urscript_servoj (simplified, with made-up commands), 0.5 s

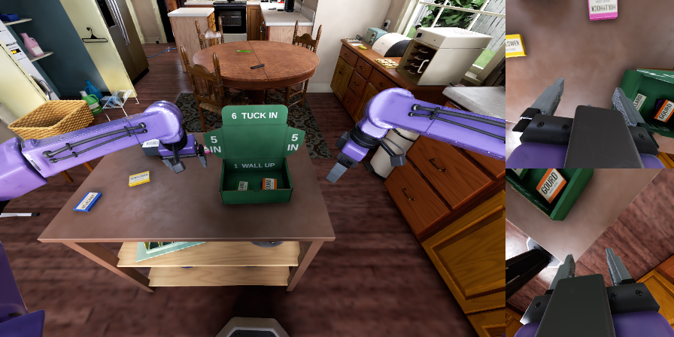R joints 137 50 48 100 -32 -87 8, 520 -233 948, 7 18 -98, 81 -59 -5, 60. L joints 114 50 71 100 -61 -92 86, 570 229 915, 29 3 -96, 15 -99 2, 94. Torso joints 633. Base. Head 2 46. Camera 131 2 1350, 70 2 -72, 3 -100 0
right: servoj([2.3851, 0.8690, 0.8367, 1.7478, -0.5518, -1.5115, 0.1434])
right: rq_move(92)
left: servoj([1.9898, 0.8717, 1.2377, 1.7520, -1.0689, -1.6092, 1.4933])
left: rq_move(0)
set_torso([0.633])
set_base([0.000, 0.000, 0.0000])
set_head([0.0305, 0.7993])

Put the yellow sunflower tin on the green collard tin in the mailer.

left: servoj([1.9872, 1.0283, 1.2135, 1.5506, -0.9931, -1.7103, 1.3404])
set_base([0.000, 0.000, 0.0005])
